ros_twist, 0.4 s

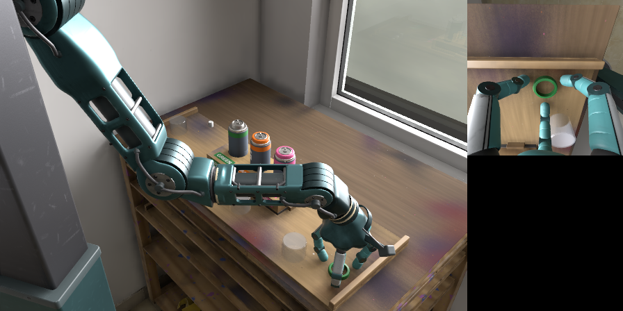R 200 -469 24, 0 0 -100, -50 86 0, 60, tips 0 -38 152, 33 19 152, -33 19 152. Base. Camera -454 -481 769, 76 27 -59, 32 -95 -2

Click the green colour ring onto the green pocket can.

twist: {linear: {x: 0.000, y: 0.000, z: 0.000}, angular: {x: 0.00, y: 0.00, z: 0.00}}
gripper: {position: 0.044}
thumb: {thumb_x: 0.000, thumb_y: 0.028, thumb_z: 0.000}
index: {index_x: -0.025, index_y: -0.014, index_z: -0.001}
middle: {middle_x: 0.024, middle_y: -0.013, middle_z: 0.000}
cmd_vel: {linear: {x: 0.000, y: 0.000}, angular: {z: 0.000}}
